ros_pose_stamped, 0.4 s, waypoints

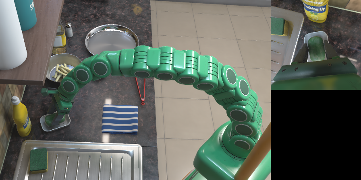R 672 573 54, 17 47 -87, 94 -33 0, 53. Camera -104 958 1231, 42 -49 -76, -70 -71 7
pose: {position: {x: 0.6720, y: 0.5726, z: 0.0541}, orientation: {x: -0.788, y: -0.560, z: -0.210, w: 0.148}}
gripper: {position: 0.0529}

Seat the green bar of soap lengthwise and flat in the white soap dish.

pose: {position: {x: 0.6732, y: 0.5739, z: 0.0415}, orientation: {x: -0.788, y: -0.560, z: -0.211, w: 0.147}}
gripper: {position: 0.0430}
